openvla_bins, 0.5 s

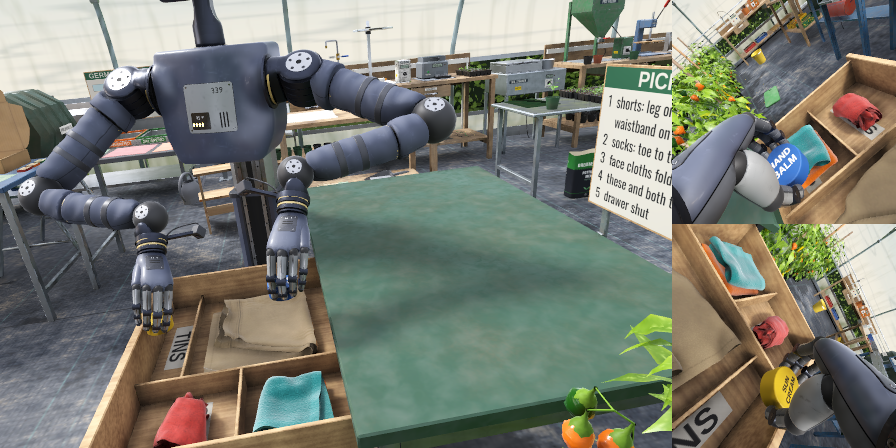R -367 199 922, -11 98 17, 46 20 -87, 50, tips 15 16 124, 21 80 125, 4 80 125, -12 74 122, -27 76 109. L -104 117 839, -1 96 29, 7 -28 96, 50, tips 15 -12 125, 21 -78 126, 4 -77 125, -12 -71 122, -27 -74 109. Base. Camera 1317, -9 -92 -38

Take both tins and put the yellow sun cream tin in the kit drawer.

131 169 145 128 128 128 92 128 128 128 128 128 128 128 128 128 128 128 128 128 128 128 128 128 128 128 128 128 93 128 128 128 128 128 128 128 128 128 128 128 128 128 128 128 128 128 128
